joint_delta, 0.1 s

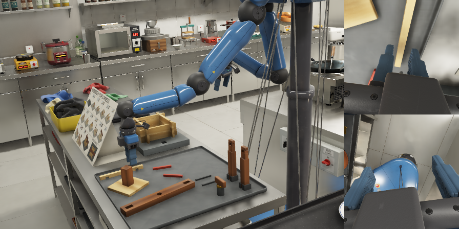R joints 20 -21 140 0 -104 -1, 325 -302 161, 24 -8 -97, -32 -95 0, 94. L joints 34 37 48 0 -85 11, 544 533 53, 0 0 -100, 71 -70 0, 27. Torso joints 794. Base. Camera -118 1855 719, 32 -90 -31, -95 -31 -7

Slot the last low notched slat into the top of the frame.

L501522437500541499500 B500500500
